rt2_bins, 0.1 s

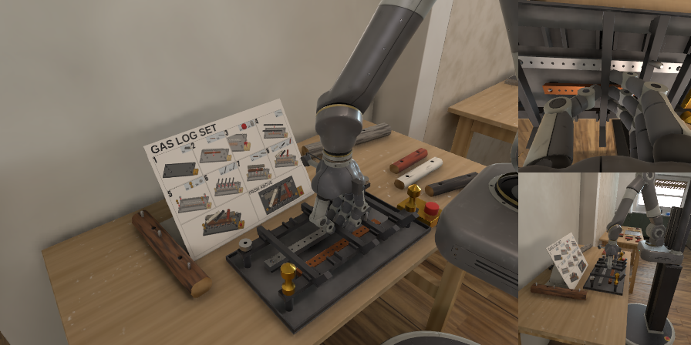R 375 155 82, 0 -4 -100, -11 -99 4, 8, tips 0 -16 175, 30 15 178, 0 15 178, -30 15 178. Base. Camera -3 698 644, 64 -54 -54, -67 -74 -6

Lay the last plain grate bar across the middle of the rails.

0 128 128 129 128 128 128 255 128 120 132 128 133 130 128 133 130 128 133 130 128 128 128
